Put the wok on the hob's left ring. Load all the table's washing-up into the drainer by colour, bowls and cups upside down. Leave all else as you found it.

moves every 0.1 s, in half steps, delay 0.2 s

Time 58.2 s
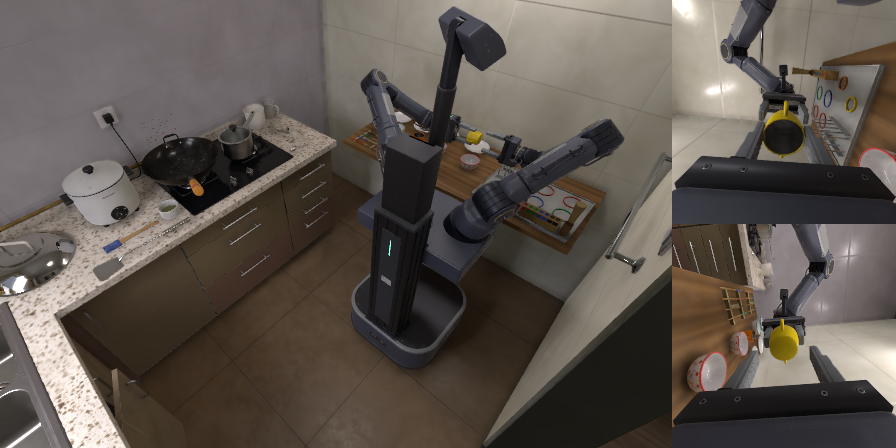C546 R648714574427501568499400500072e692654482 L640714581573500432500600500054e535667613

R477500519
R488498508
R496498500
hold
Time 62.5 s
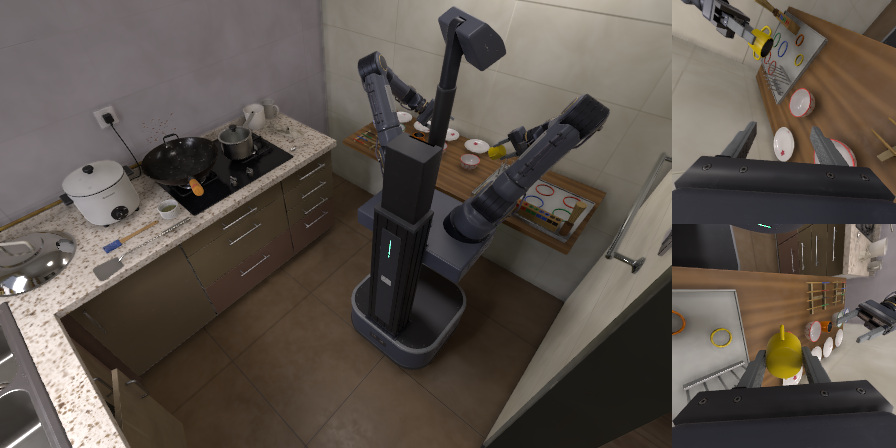C546 R661720559452575546447433553049e665630473 L619720613577553465441580491077e531640589

R509538484475500472500 L475510544502480531500
R508538486474500474500 L475510546502480531500
R506538490474500474500 L475510546503480534500
R506538490475500472500 L473510543502480531500
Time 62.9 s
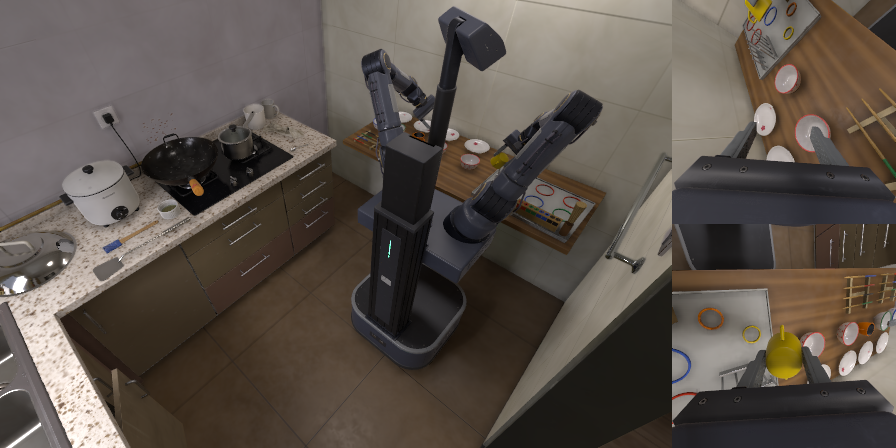C546 R664727555469590530436457564049e661629477 L614722623567571477426564481077e534637586

R506538490475502472500 L473510543502480531500
R506536492476502475500 L472514542502480531500
R506532492479500478500 L472516541501480533500
R503536493485500483500 L473520539501480533500
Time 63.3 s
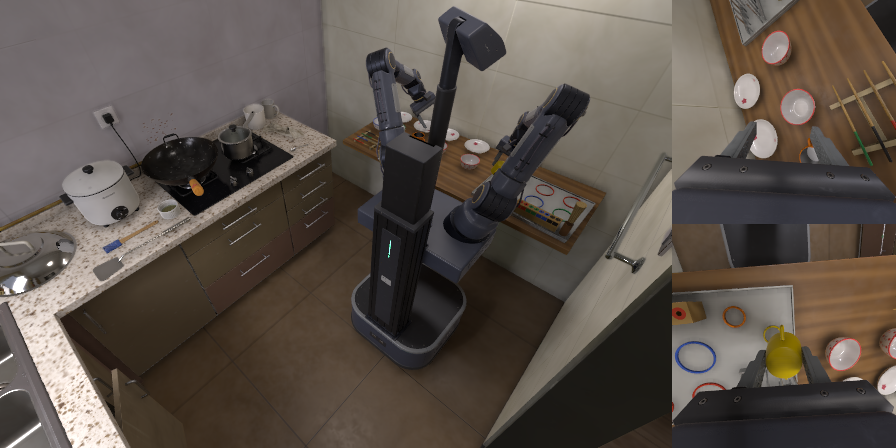C546 R665736553488599511431483570049e657629488 L608725634551585487416545470077e538636586

R502544496 L476524538502480531500
R499536497 L475530533502480531500
R499516497 L478534528504480532500
R499502497 L483536519502480531500
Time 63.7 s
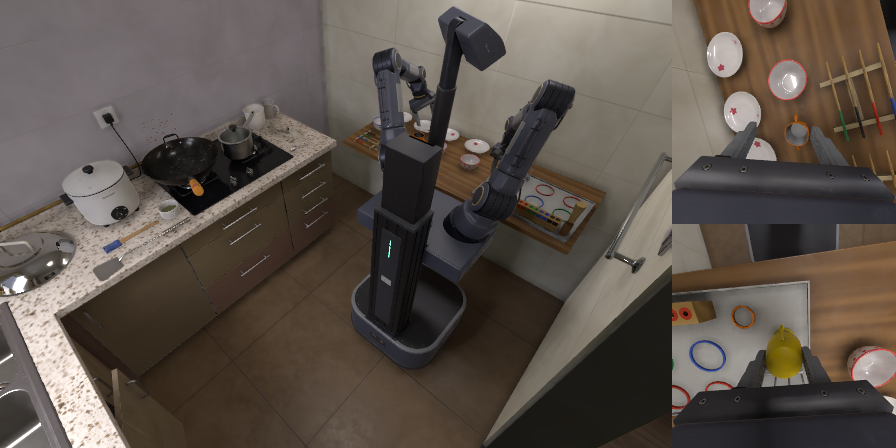C546 R666745553500600500430500571049e654631498 L602729643530595494413525458077e544637589

L486536512503482529500
R501498498 L491536507503486523500
L495534502502490516500
L496526498501494509500
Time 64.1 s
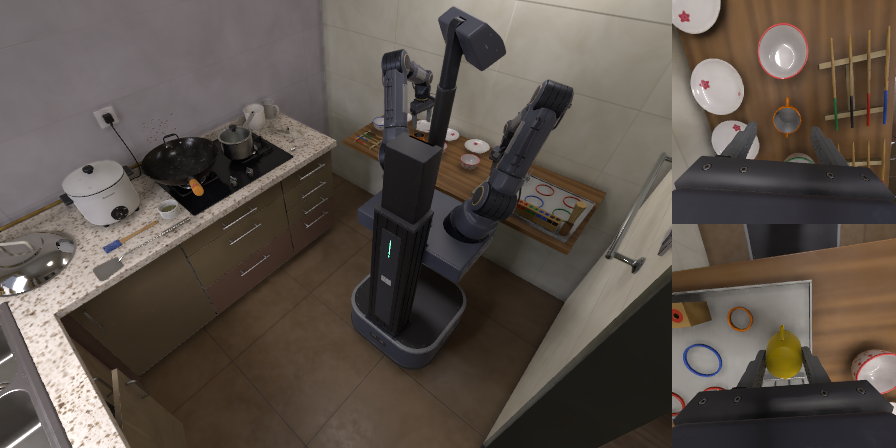C546 R666747553500600500430500571049e655631499 L598738648508600499416506445077e553640593

hold
L499500497
L501498498500500500500
hold
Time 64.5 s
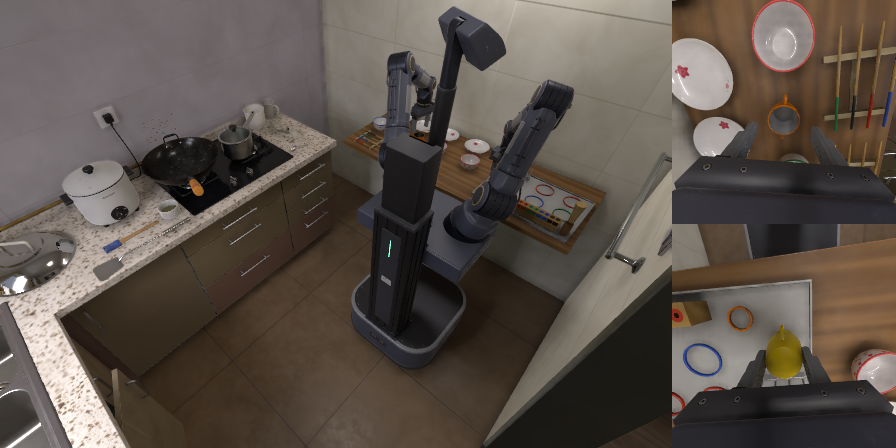C546 R666747553500600500430500571049e655631499 L597743648500600500419500441077e558642595

R499504497 L499506497
R499514497 L499522497
R501522498 L501538498
R501526498497500501500 L501544498
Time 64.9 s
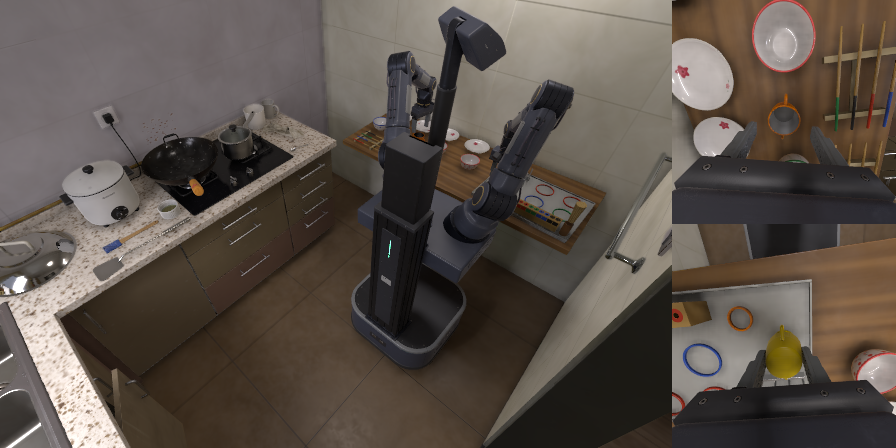C546 R666747553500600500430500571049e655632500 L598744648500600500419500441077e558642596

R499524497 L501540498
R498518499 L501534498e504518517
R499512497 L499522497
L499508497
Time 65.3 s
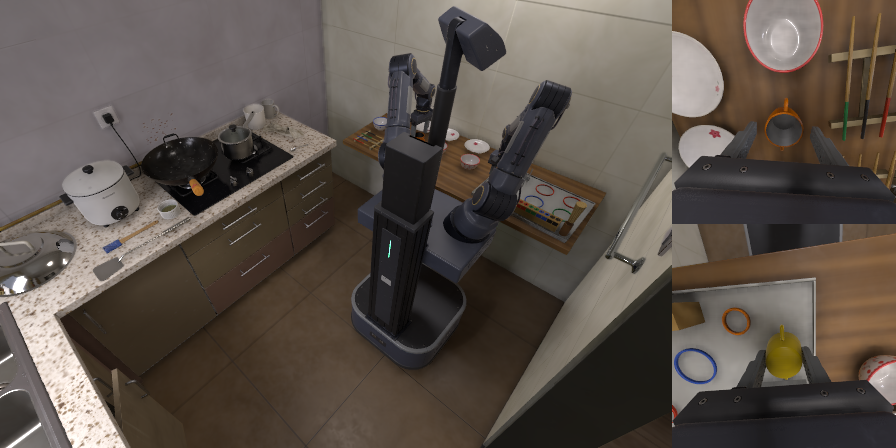C546 R666753552499600499430500571049e656634504 L598753648500600499419500441077e560646599

hold
hold
L501498498502500501473
hold
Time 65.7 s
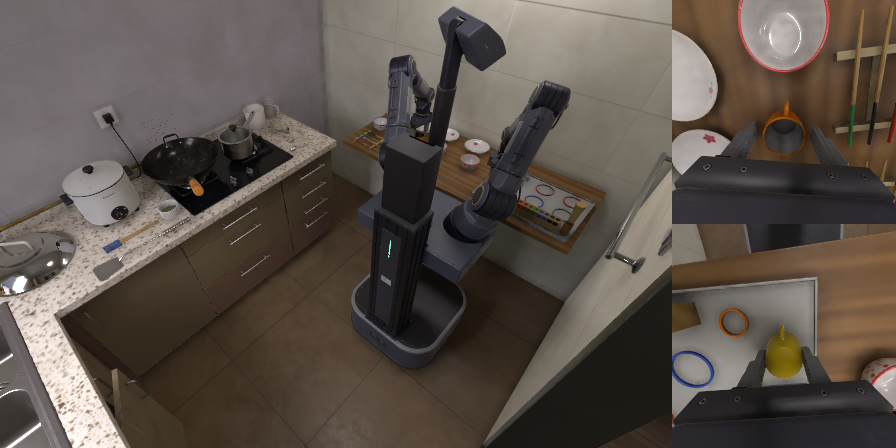C546 R666754552499600499430500571049e656634505 L598756648500600500419500441077e560648600

hold
hold
hold
hold
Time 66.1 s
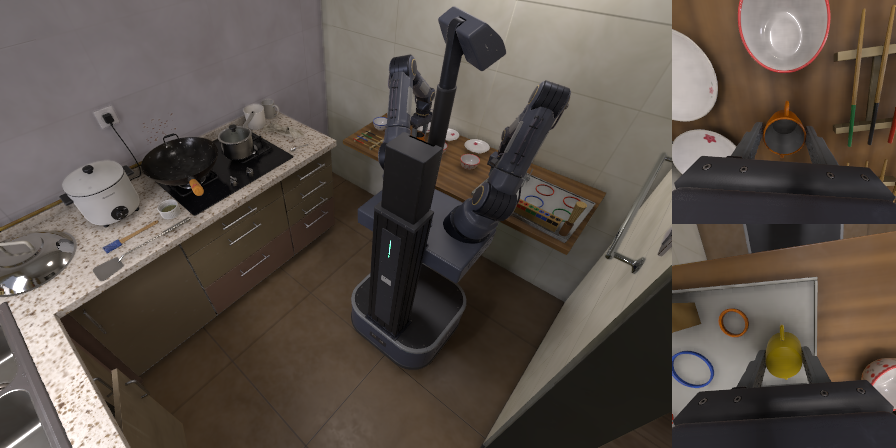C546 R666754552499600499430500571049e656634505 L598756648500600500419500441054e561647600

hold
L499498497500500500495
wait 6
R500498500500500500513 L501468498
R500494500 L501440498499502497500
R499472497 L503426497499506491500
R499448497502500501500 L503428497500510485500
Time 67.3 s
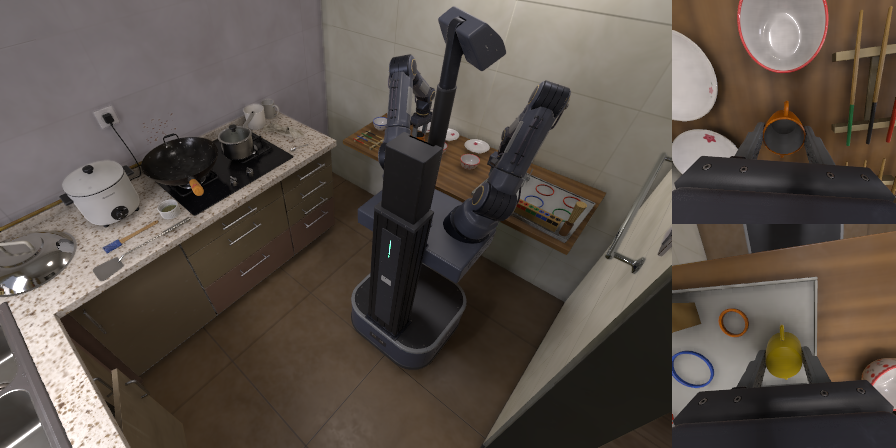C546 R666754553499600499430500571049e656634505 L598754648500600500419500441054e560646599

R498440499508500506500 L508432492499516476500
R497444501512500512510 L514438488498520469500
R495456502518500518500 L519444480499520467500
R494468504522500524500 L522448472498520469500
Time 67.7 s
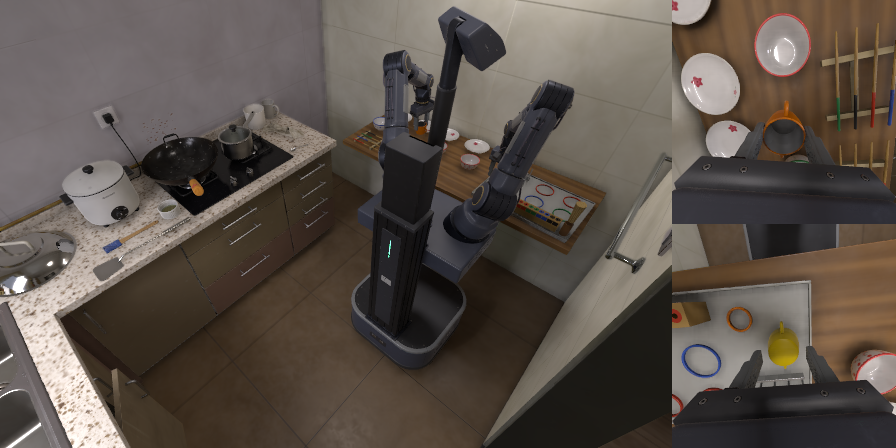C546 R666746553498600501430497571062e656631498 L599739648511599499415509447054e552641594

R494474504523500527500 L525454465498520469500
R494474504524500525500 L529460460498520469500
R494472504524500525500 L532468455499520467500
R492472503524498525500 L531476452498520469500
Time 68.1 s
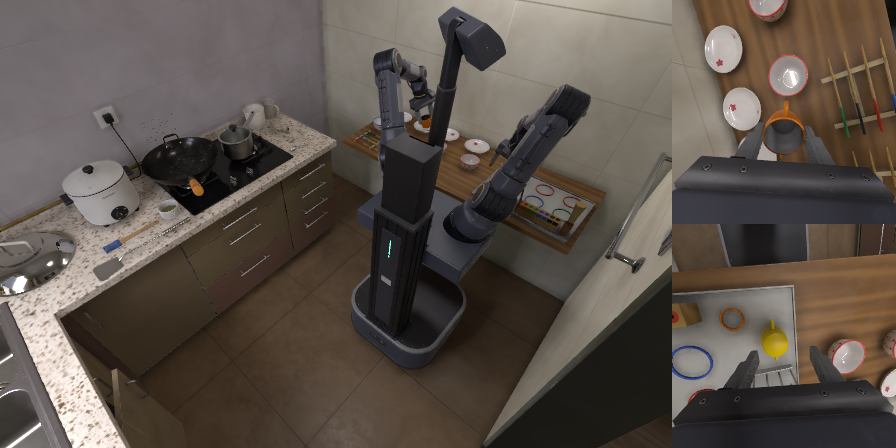C546 R665738554482597516432476569072e661630486 L604728642533594494413528460054e543637589

R491472505526498526500 L532482448499520467500
R493470506526500526500 L535486447499520467500
R493470506524500525500 L535488447499520467500
R493470506524500525500 L533488447498522469500
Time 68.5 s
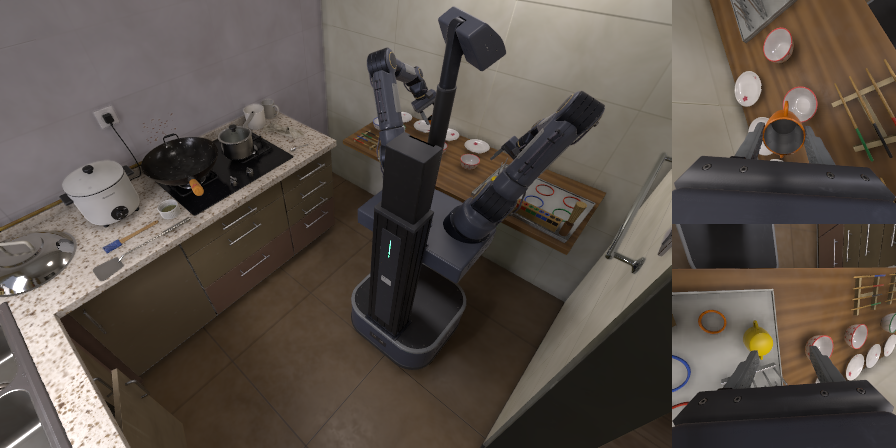C546 R663732555464587534439451562072e666631478 L611723632554583486417549473054e538636586

R492468508526500526500 L533490447498522469500
R491468507526498526500 L533490447499520467500e480516518
R490470509524498525500 L531490446499520467500
R491470511524500525500 L528488447498520469500
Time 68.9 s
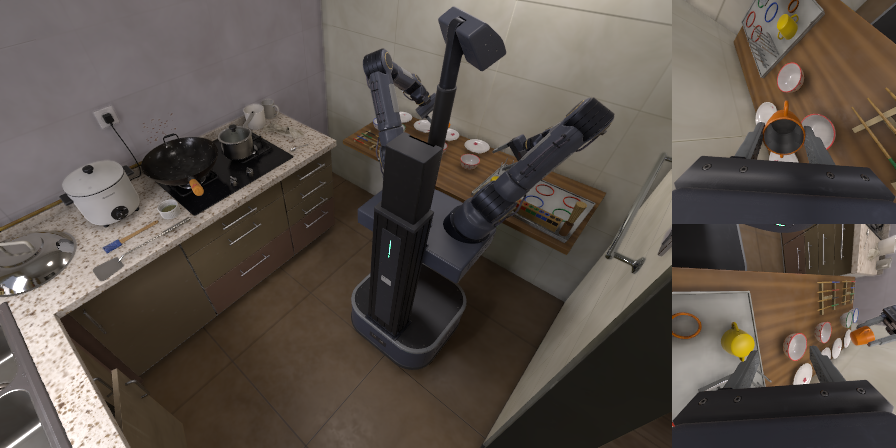C546 R662726557449571549450430551072e670633472 L618721621569569475427567484054e534637586

R491472511524500525500 L531488446498520469500
R488472512524500525500 L531488446498520469500
R487474516526500526500 L529488445499522467500
R484478517526498526500 L527488446499520467500
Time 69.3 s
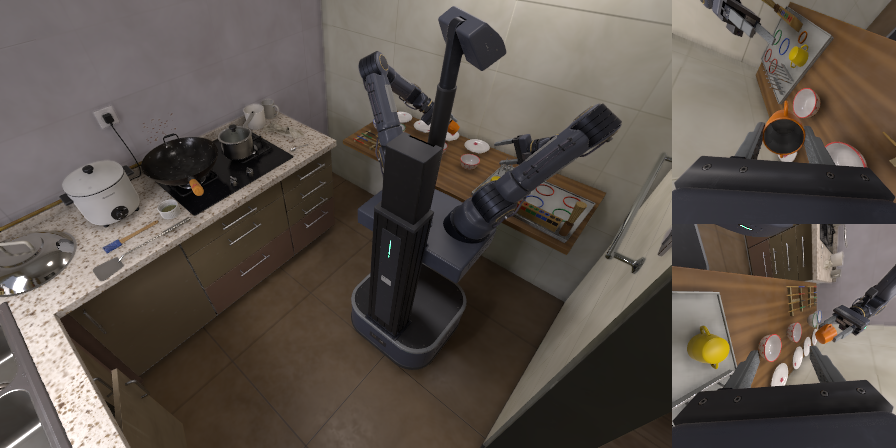C546 R660719559437550560465414536072e675637471 L625719610578550464444582493054e531642591

R484484517524498525500 L527488446498520469500
R486488518524500525500 L527488446498520469500
R488492519523500523500 L527490446498520469500
R489494515520500519500 L526490448498520469500
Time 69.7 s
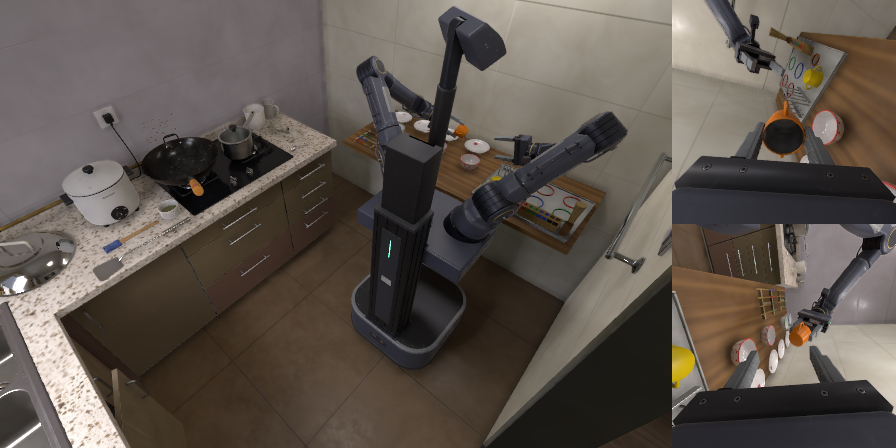C546 R657715564429525566482403518072e684644472 L631716598582530450465594499054e530649599

R491496511515500517500 L523488449498520469500
R492496508512500514500 L521490455498518473500
R494498504508500508500 L515492463498514478500
R498500499 L511494472500510485500
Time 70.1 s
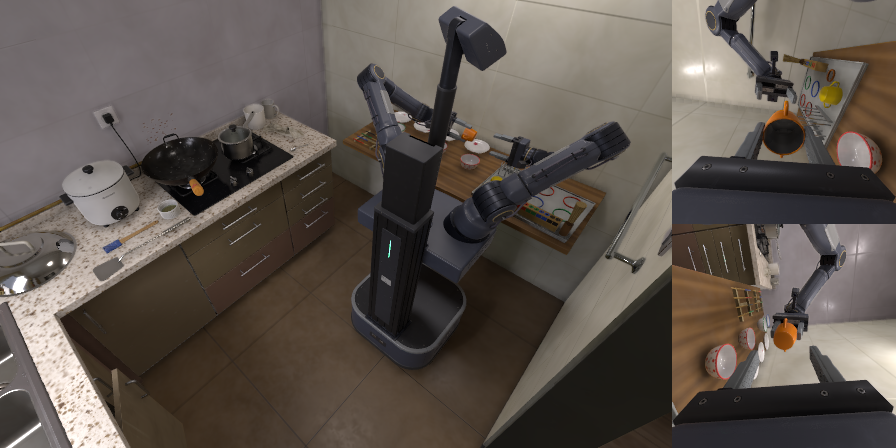C546 R655713567427504569497400503072e692653474 L637714587578510438488599501054e531661608

L505496483499506491500
hold
hold
hold
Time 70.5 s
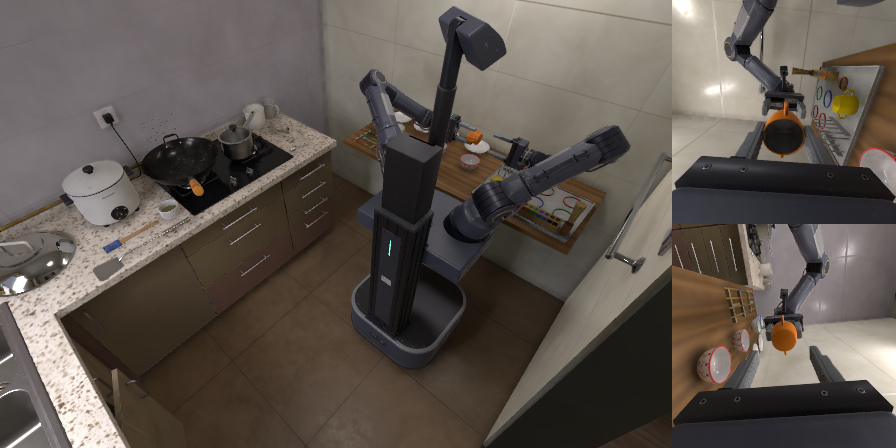C546 R654713568427500569500400500072e694655475 L640713581573501432499600500054e534668613

R485498509
R471498518
R461498525499500497500
R460496529
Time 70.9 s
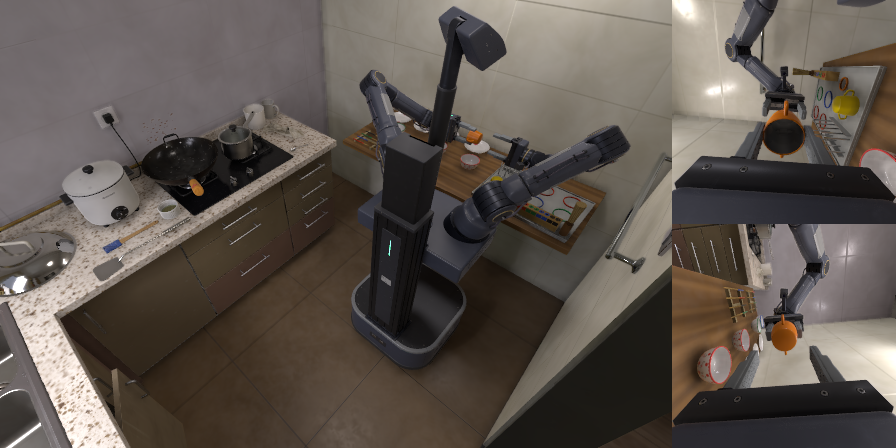C546 R654713569427500569500400500072e694656476 L640713581573500432500600500054e534668613

R461496531499500497500
R464498529
R471500523
R480500518
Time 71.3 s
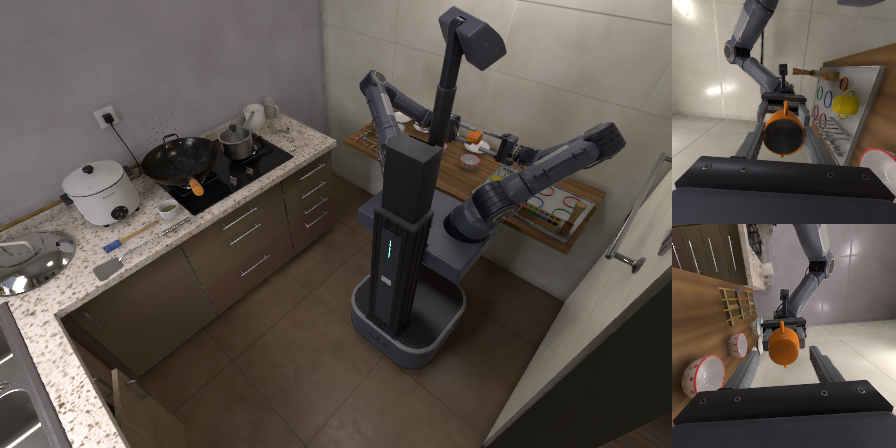C546 R645713575427501568499400501072e694656481 L640713581573500432500600500054e534668613

R487498510
hold
hold
R501500498500500500472
